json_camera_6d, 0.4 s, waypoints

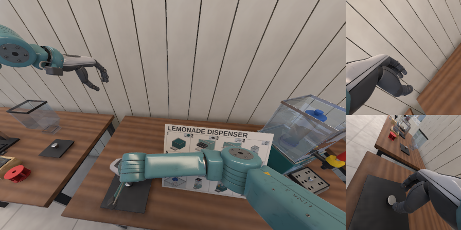R -197 256 473, 0 76 64, -81 -38 45, 47, tips 15 15 124, 21 77 125, 4 78 125. L -288 -126 459, 11 54 83, -34 81 -48, 35, tips 15 -22 124, 21 -72 125, 4 -72 126. Base. Head 6 40. Camera 604, 0 -76 -65
{"right": {"position": [-0.197, 0.256, 0.473], "rotation": [-0.588, 0.521, -0.619, -0.809, -0.379, 0.449], "gripper": 0.047, "thumb": [0.015, 0.015, 0.124], "index": [0.021, 0.077, 0.125], "middle": [0.004, 0.078, 0.125]}, "left": {"position": [-0.288, -0.126, 0.459], "rotation": [0.932, 0.233, -0.278, -0.345, 0.809, -0.475], "gripper": 0.035, "thumb": [0.015, -0.022, 0.124], "index": [0.021, -0.072, 0.125], "middle": [0.004, -0.072, 0.126]}, "base": [0.000, 0.000, 0.000], "head": [0.112, 0.704]}

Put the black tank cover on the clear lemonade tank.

{"right": {"position": [-0.197, 0.301, 0.510], "rotation": [-0.589, 0.521, -0.618, -0.808, -0.382, 0.448], "gripper": 0.047, "thumb": [0.015, 0.015, 0.125], "index": [0.022, 0.078, 0.126], "middle": [0.004, 0.078, 0.125]}, "left": {"position": [-0.288, -0.126, 0.459], "rotation": [0.932, 0.233, -0.279, -0.344, 0.810, -0.475], "gripper": 0.035, "thumb": [0.015, -0.023, 0.124], "index": [0.021, -0.072, 0.125], "middle": [0.004, -0.071, 0.126]}, "base": [0.000, 0.000, 0.000], "head": [0.112, 0.704]}
